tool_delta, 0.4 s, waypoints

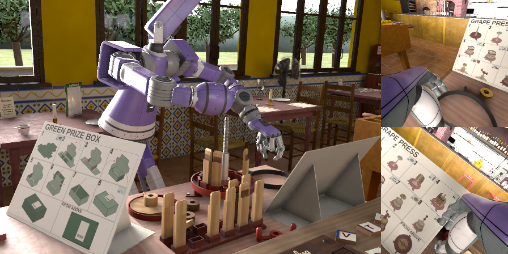R 297 390 1306, 11 99 -8, 73 -13 -67, 30, tips 15 24 124, 24 69 125, 6 69 125, -10 40 66. L 377 482 1726, -5 82 -57, -100 0 9, 68, tips 15 -5 125, 24 -88 125, 6 -88 125, -10 -41 65. Base. Camera 616, 1 22 98, 100 -3 0

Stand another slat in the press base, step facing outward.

R394485508500553523501t500500500m500500500r500499499 L500500500500500500501t500500500i500500500m500499500r500500500 B500500500
